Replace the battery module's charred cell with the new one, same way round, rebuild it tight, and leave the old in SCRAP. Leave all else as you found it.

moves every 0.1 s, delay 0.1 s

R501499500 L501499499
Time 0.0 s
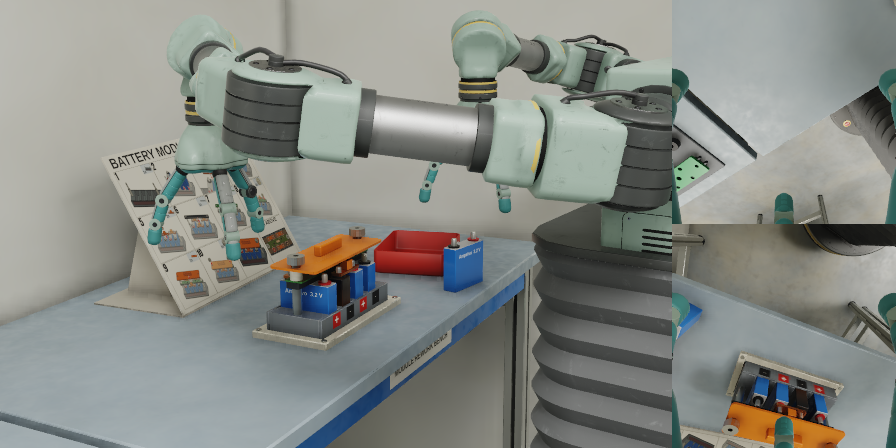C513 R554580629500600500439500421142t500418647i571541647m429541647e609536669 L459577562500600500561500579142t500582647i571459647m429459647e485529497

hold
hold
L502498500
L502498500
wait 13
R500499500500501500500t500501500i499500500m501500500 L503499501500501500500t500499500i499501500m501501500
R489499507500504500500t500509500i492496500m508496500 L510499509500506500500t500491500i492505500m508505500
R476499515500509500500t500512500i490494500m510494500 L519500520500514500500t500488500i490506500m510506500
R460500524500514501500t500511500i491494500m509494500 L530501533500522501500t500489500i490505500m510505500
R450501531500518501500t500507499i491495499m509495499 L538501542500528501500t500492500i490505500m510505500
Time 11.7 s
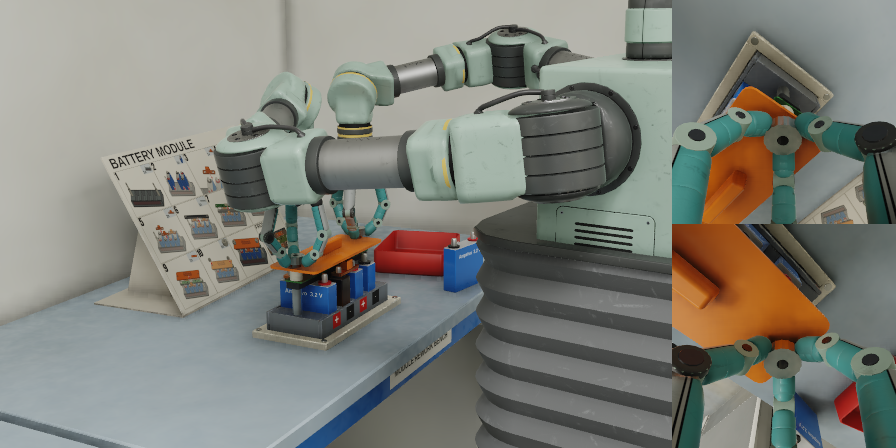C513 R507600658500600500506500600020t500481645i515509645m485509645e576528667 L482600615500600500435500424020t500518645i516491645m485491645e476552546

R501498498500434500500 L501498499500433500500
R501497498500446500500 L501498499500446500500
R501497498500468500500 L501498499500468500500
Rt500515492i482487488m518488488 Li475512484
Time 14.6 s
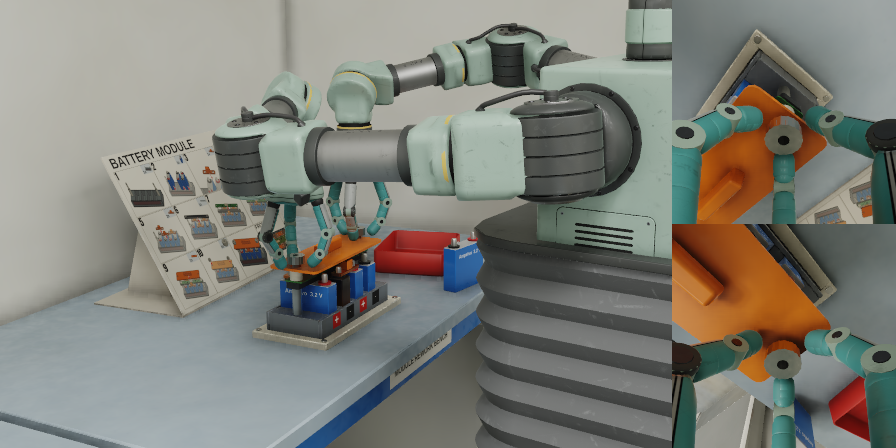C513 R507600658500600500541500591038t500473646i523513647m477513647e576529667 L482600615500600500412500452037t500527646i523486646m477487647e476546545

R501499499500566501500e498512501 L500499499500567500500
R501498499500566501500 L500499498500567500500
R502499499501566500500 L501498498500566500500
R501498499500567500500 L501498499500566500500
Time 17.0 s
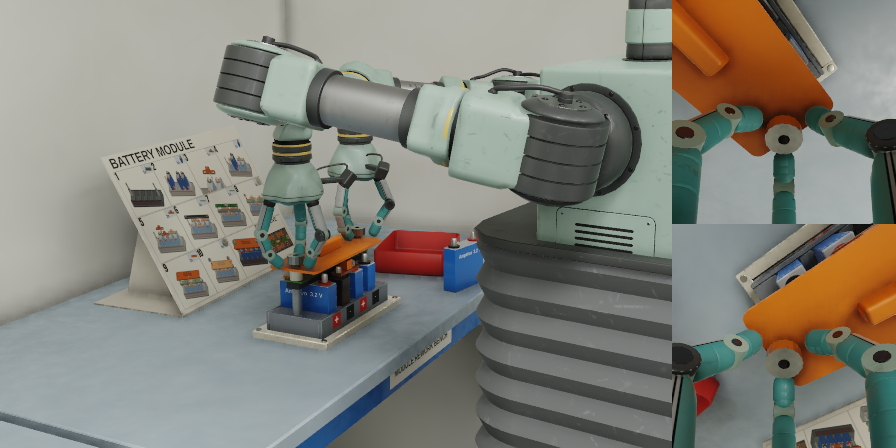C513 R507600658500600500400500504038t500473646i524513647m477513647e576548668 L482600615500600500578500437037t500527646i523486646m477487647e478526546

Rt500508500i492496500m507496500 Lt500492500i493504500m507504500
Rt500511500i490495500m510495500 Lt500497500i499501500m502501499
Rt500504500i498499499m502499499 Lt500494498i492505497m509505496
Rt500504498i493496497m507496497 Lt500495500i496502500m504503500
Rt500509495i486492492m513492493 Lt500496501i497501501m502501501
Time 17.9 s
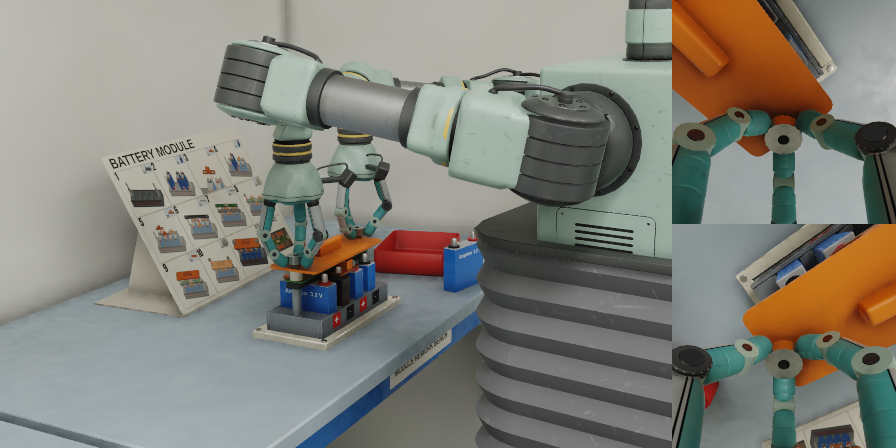C513 R507600658500600500400500504022t500481645i517509646m484509646e576549668 L482600615500600500578500437022t500519646i516491645m484491645e478526546

Lt500489495i486508493m513508493
R501498499 Lm513507493
hold
R501498499500488500500 L501498499500488500500
R501498499500466500500 L501498499500466500500
R501498499500446500500 L501498499500446500500
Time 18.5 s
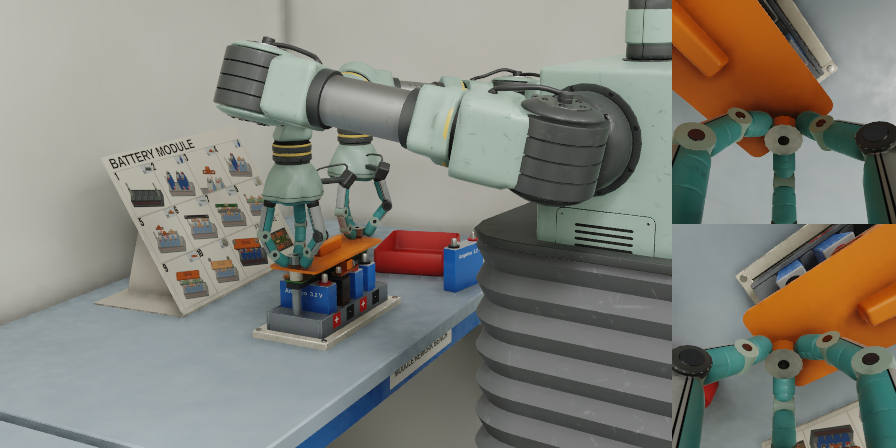C513 R507600658500600500400500496022t500481645i516509646m484509646e577548668 L482600615500600500582500443021t500519646i516491645m484491645e477527546

R501498499500436500500 L501498499500436500500
R501498499500434500500t500510496i486492493m514493493 L501498499500434500500t500489494i485508491m514508492e498513500
R501498499500433500500t500511495i484491492m516492492 L501498499500433500500t500487493i483509490m516509490
R501498499500434500500t500513494i483490490m518491490 L500498499500433501500m516509491
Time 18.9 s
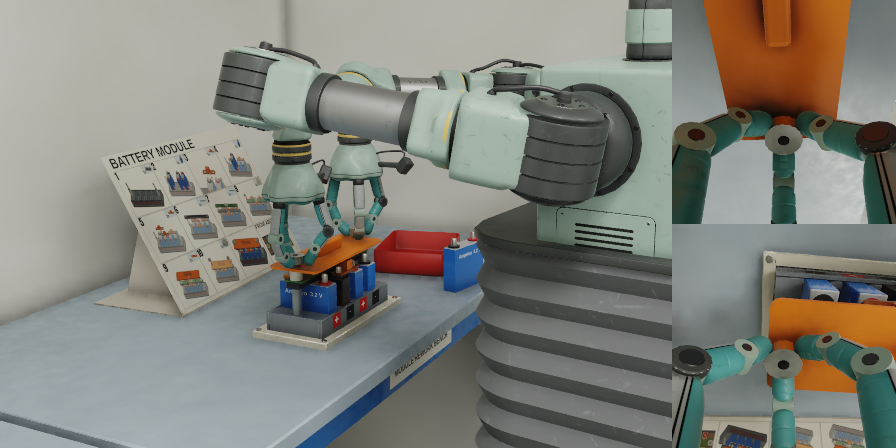C513 R507600658500600500432500427022t500481645i516509646m484509646e577543669 L482600615500600500599500517021t500519645i516491645m484491645e477530545

R501498499500434500500t500514494i482489490e496493498 L500498499500433501500
R501498499500434500500m519490490 L501498499500433501500t500487494
R500498499500433500500t500513494 L501498499500433500500
R500498499500433500500 L500498499500434500500
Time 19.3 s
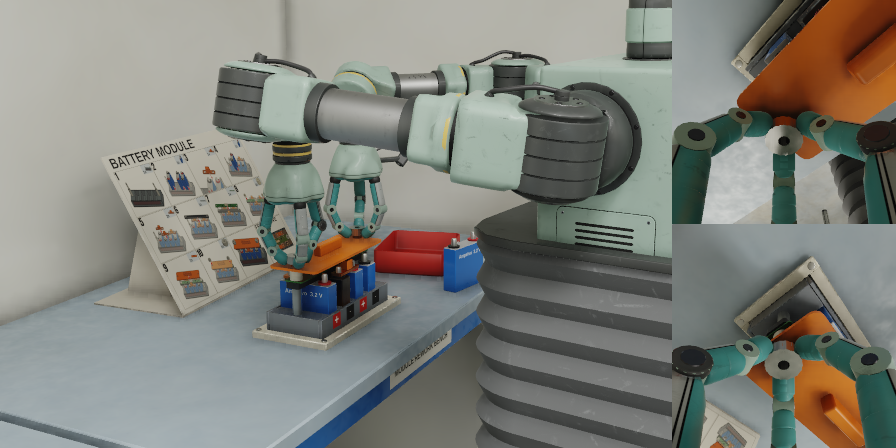C513 R507600658500600500518500402021t500482645i516509646m484509646e577539669 L482600615500600500544500590021t500519645i516491645m484491645e476533545

R500498499500433500500 L500498499500434500500
R501498499500433500500 L500498499500434500500
R501498499500433500500 L500498499500433500500
R501498499500434500500 L500498498500433500500
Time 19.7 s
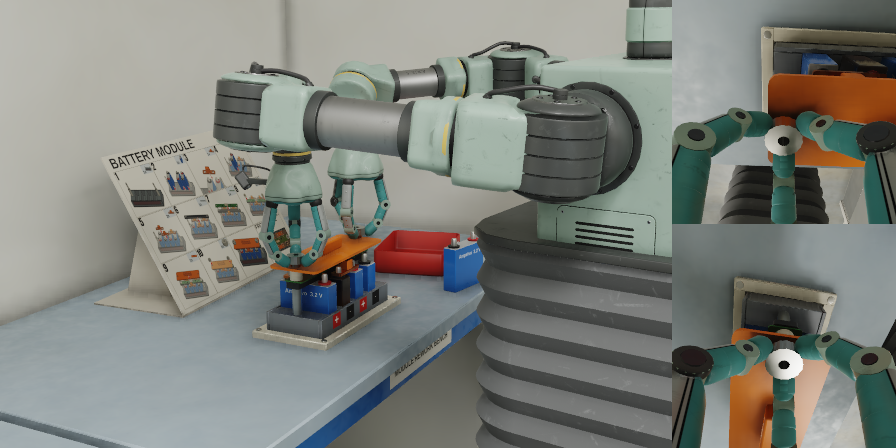C513 R507600658500600500579500438021t500482645i516509646m484509646e577535668 L482600615501600500474500597021t500519645i516491645m484491645e476536545

R501498499500434500500 L500498498500433501500e500516502
R501498499500434500500 L501498498500433501500
R501498499500433500500 L501498498500433500500
R501498499500433500500 L501498498500434500500
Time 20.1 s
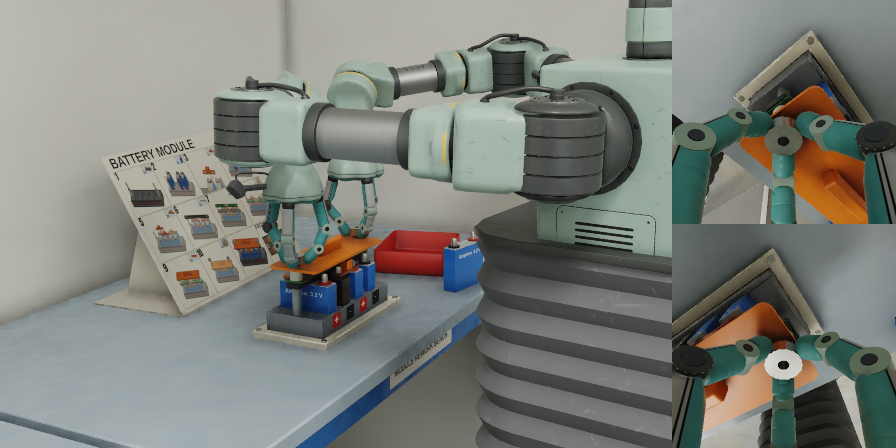C513 R507600658500600500599500516021t500482645i516509646m484509646e576532668 L482600615500600500411500546021t500519645i516491645m484491645e475541545

R501498499500433500500 L501498499500434500500
R501498499500434500500i482490490m520490489 L501498499500434500500
R501498499500434500500 L501498498500433500500
R501498499500434500500 L501498498500433500500
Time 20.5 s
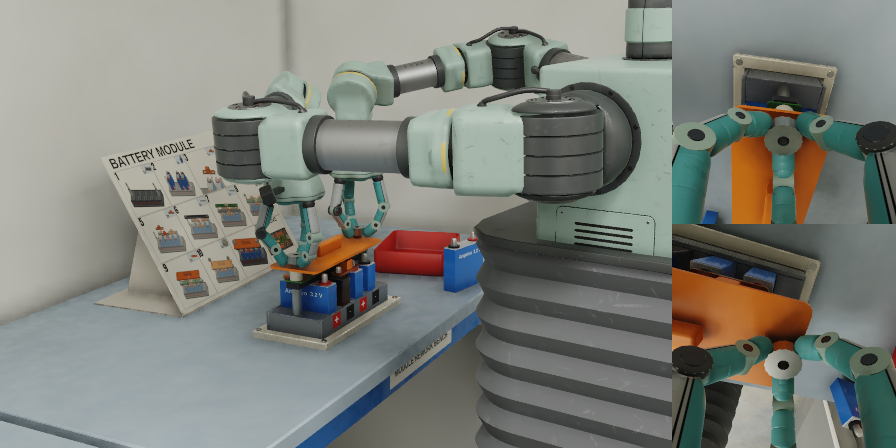C513 R507600658500600500555500584021t500481646i516509646m484509646e576529667 L482600615500600500406500466021t500519645i516491645m484491645e475546545

R501498499500433500500 L501498499500433500500
R501498499500433500500 L501498499500434500500
R501498499500433500500 L501498499500434500500
R501498499500446500500 L501498499500446500500
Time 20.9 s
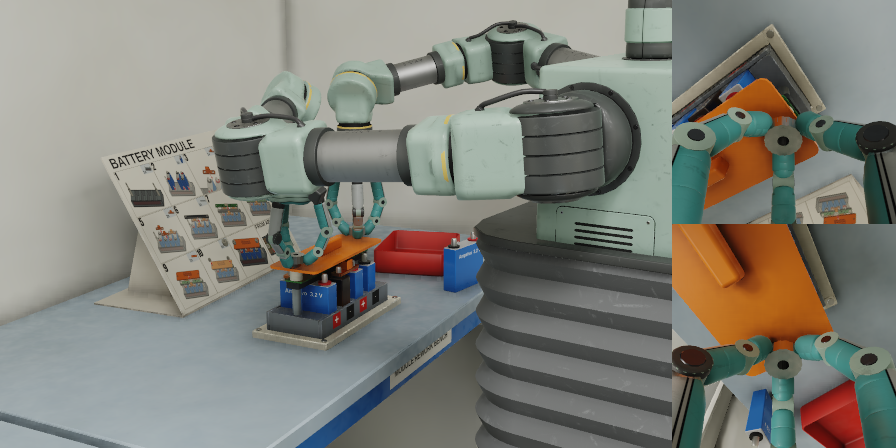C513 R507600658500600500475500597021t500481646i516509646m484508646e576526667 L482600615500600500462500407021t500519645i516491645m485490645e476550545

R501498499500468500500 L501498499500468500500
Rt500511495i485492493m517493491 L501498499500488500500t500491496i485506493m513509493
Rt500513494i483491491m519492489 Lt500493497i488504495m510507494
Rt500509496i488494494m514494493
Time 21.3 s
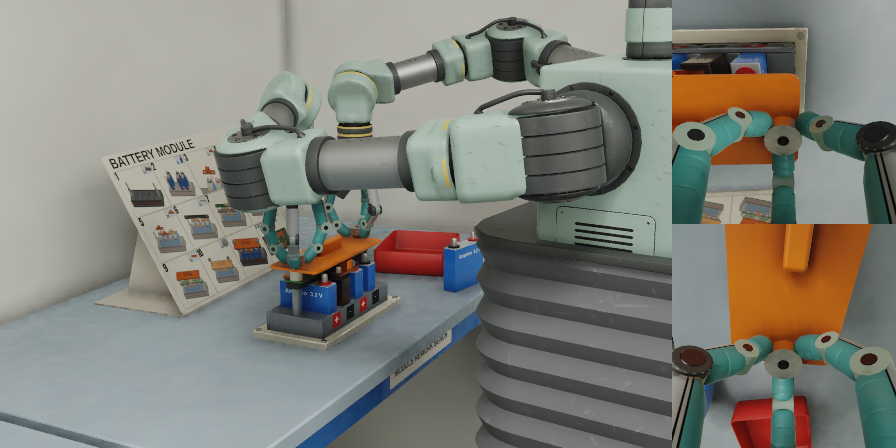C513 R507600658500600500440500580021t500481646i516509646m484509646e576526666 L482600615500600500500500400021t500519645i516490645m484491645e476552546

hold
Rt500505498i494497497m507497497 Lt500496498i494503497m506503497
Rt500501500i499500500m501500500 Lt500499500i500501500m501500500
Rt500499500i501501500m499501500 Lt500501500i501499500m499499500
Rt500498500i502501500m498501500 Lt500503500i502499500m498499500
Rt500497499i503502499m497502499 Lt500504500i503498500m497498500
Rt500495500i505503500m495503500
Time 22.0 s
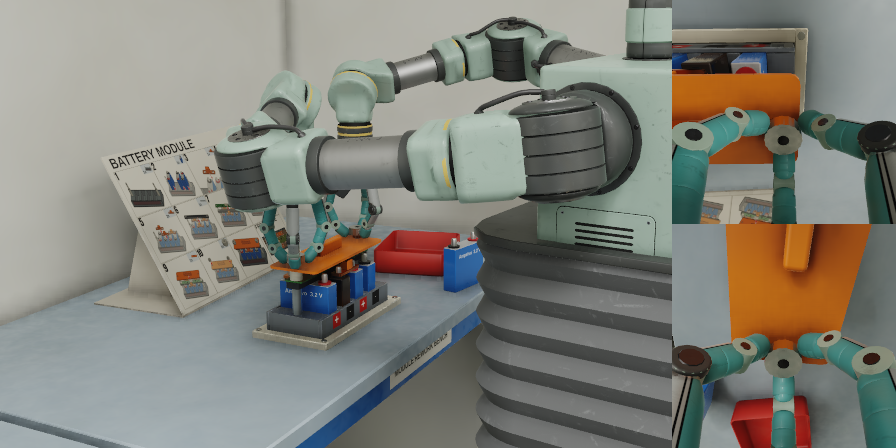C513 R507599658500600500441500580027t500479646i519510647m482510646e576526666 L482599615500600500500500400027t500522646i518489646m482490645e476552546

Rt500495500 Lt500502500i503499500m497499500
Lt500502501i502499501m497499501
Li502499501m497498501
Lt500502501i502499501
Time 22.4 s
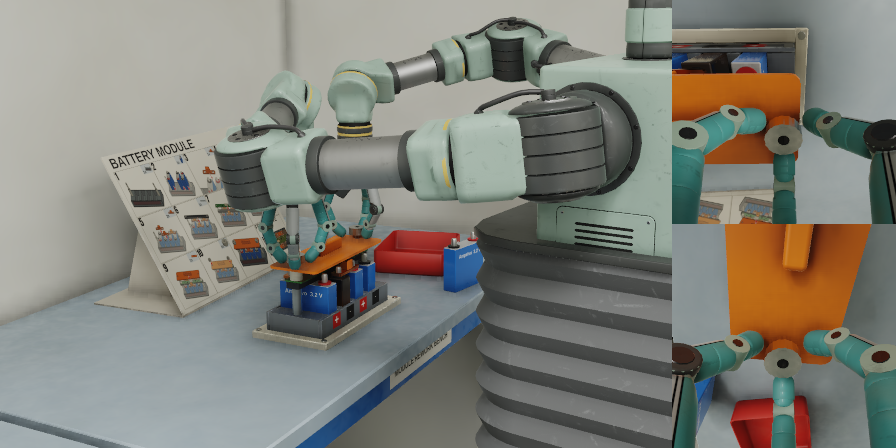C513 R507599658500600500441500580037t500473646i523513647m477513646e576526666 L482599615500600500500500400034t500526647i522487646m478488646e476552546

R501498499500512500500 L501499499500512500500t500501500e501500502
R501498499500534500500m499501500 L501499499500534500500
R501499499500554500500 L501498499500554500500
R501499499500564500500 L500498499500564500500
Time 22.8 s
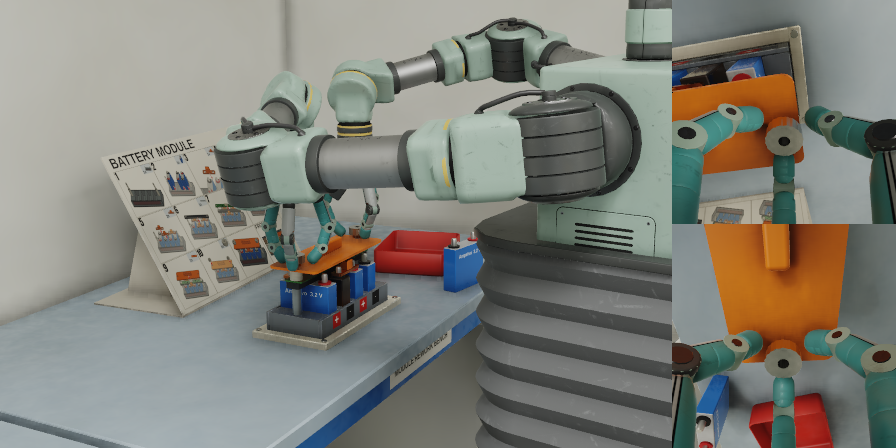C513 R507599658500600500480500598038t500473646i523513647m477513646e576526667 L482599615500600500457500410037t500527647i523487647m477487646e476550546

R501499499500566500500e499511501 L500498499500566500500
R501498499500567500500 L501499498500567500500
R501499499500567500500 L501498499500567500500
R501499499501567500500 L501499499500566500500e500490501
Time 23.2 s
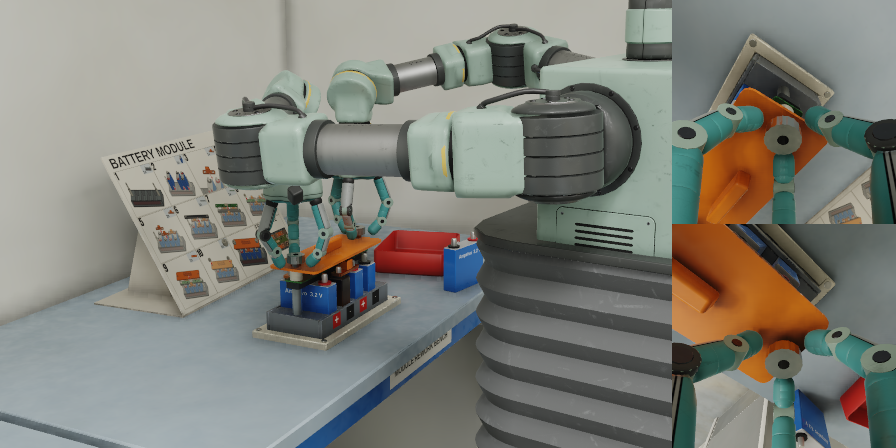C513 R507599658500600499559500580038t500473646i523513647m476514646e576529667 L482599615500600500404500471037t500527647i523487647m477487646e476544545

R501498499501566500500 L500498499500566500500
R501499499501566500500 L501499498500566500500
R501498499500566501500 L501498498500567500500
R502499499500567501500 L501499499500566500500
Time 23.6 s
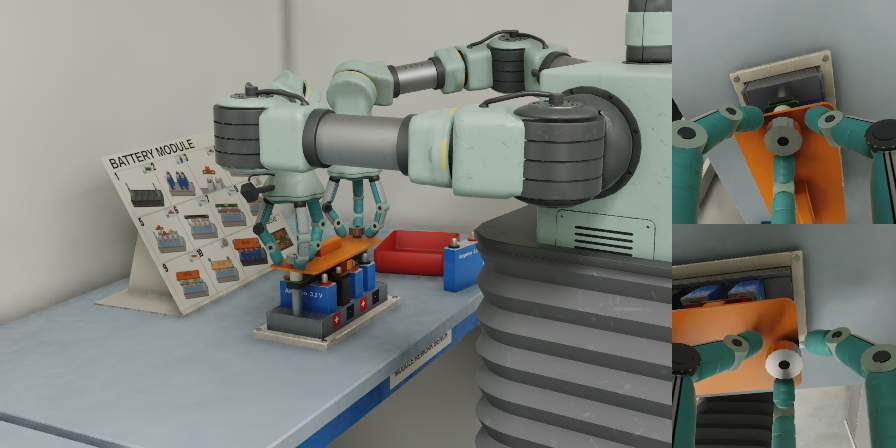C513 R507599658500600500598500521038t500473646i523513647m476514646e576532668 L482599615500600500409500542037t500527647i523487647m477487646e475540545

R502499499500567500500 L501499499500566499500
R501499499500566500500 L501498499500566499500
R500499498500566500500 L501498499500567500500
R500498498500566500500 L501499499501567500500
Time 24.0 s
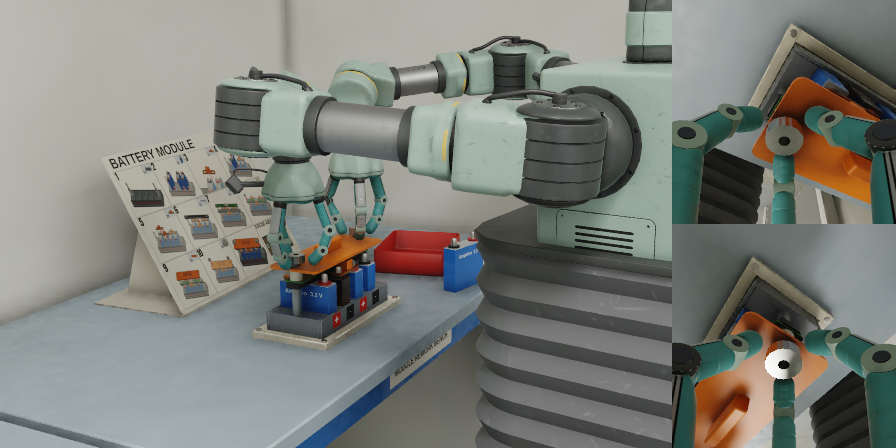C513 R507599658500600500575500434038t500473646i523513647m476514646e577535668 L482599615500600500479500598037t500527647i523487647m477487646e476535545

R501498498500567500500 L501499499501567500500
R502499499500567500500e498514500 L501499498500566500500
R501499499501567500500 L501498498500566500500e502494504
R501499499500566500500 L501498499500566500500
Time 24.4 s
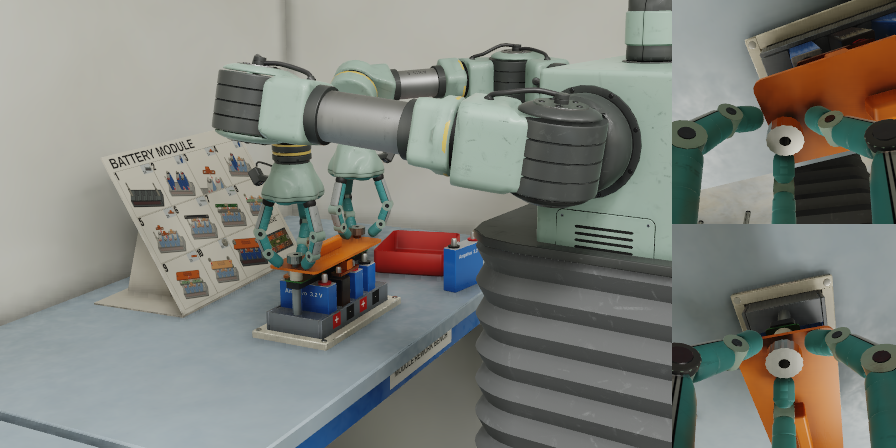C513 R507599658500600500512500401038t500473646i523513647m476514646e577539669 L482599615500600500549500587037t500527647i523487647m477487646e476531545

R501500499500566500500 L501500499500566500500
R501499499500566500500 L500498499500567500500
R500497499500566500500 L501498499500567500500
R501499498500566500500 L501498499500567500500
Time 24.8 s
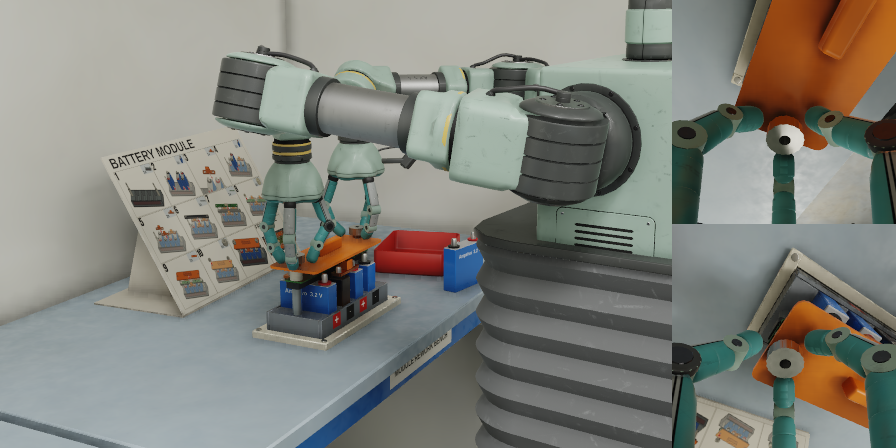C513 R507599658500600500435500424038t500473646i523513647m476514646e577543669 L482599615500600500598500522037t500527647i523487647m477487646e477528546

R501499498500567500500 L501499499500566500500
R501499498500567500500 L501498499500566500500
R501498499500554500500 L501499499500554499500
R501499499500532500500 L501499499500532500500
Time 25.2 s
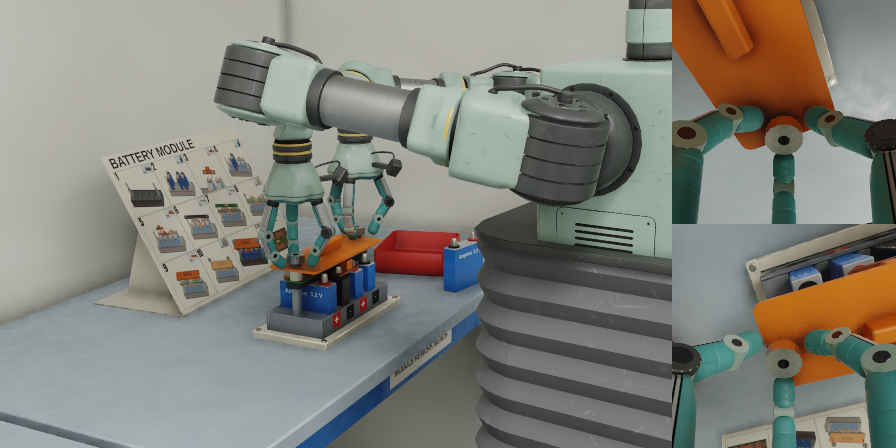C513 R507599658500600500400500494038t500473646i523513647m476514646e576547668 L482599615500600500584500446037t500527647i523487647m477487646e478526546

L500499498500512500500
hold
hold
R501498499
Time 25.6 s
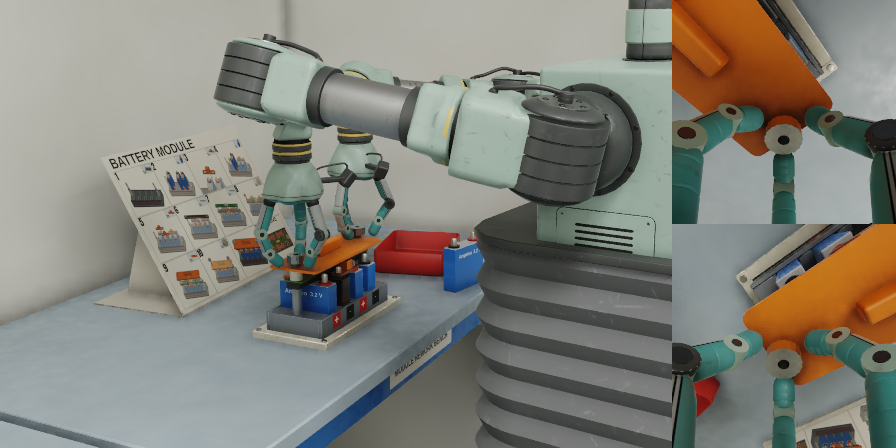C513 R507599658500600500400500504038t500473646i523513647m476514646e576548668 L482599615500600500578500437037t500527647i523487647m477487646e478525546

Rt500507500i493496500m507496500 Lt500491500i493504500m507504500
Rt500511500i490495500m510494500 Lt500498499i498502499m502501499
Rt500506500i496498499m505497500 Lt500493497i490506496m509505496
Rt500503499i494497497m505497498 Lt500495500i496502500m504502500
Rt500508495i487492492m511493493 L501499499t500497501i502499501m501501502
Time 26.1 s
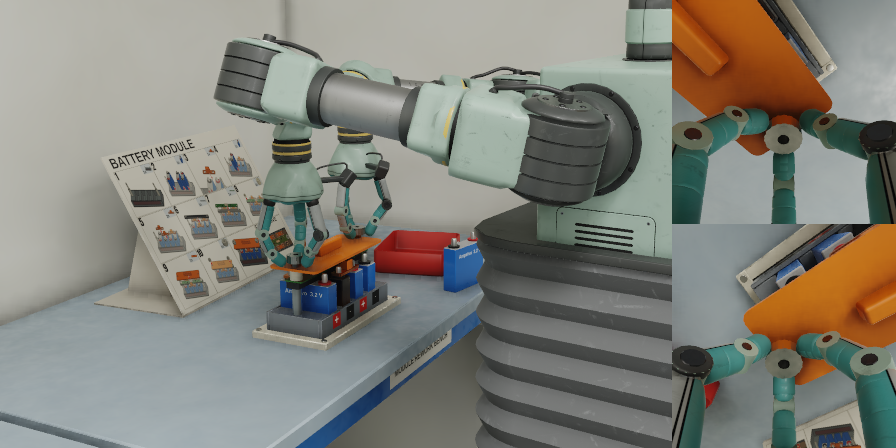C513 R507599658500600500400500504025t500480647i518510647m483510647e576548668 L482599615500600500578500437024t500521645i518490645m483490644e478525546

Rt500510495i486492493m513493493 Lt500500499i497501499m500501500
Rt500509496m512493494 Lt500494496i489507494m509505495
Lt500489494i483510491m515508491
Lt500492496i487507493m511505494
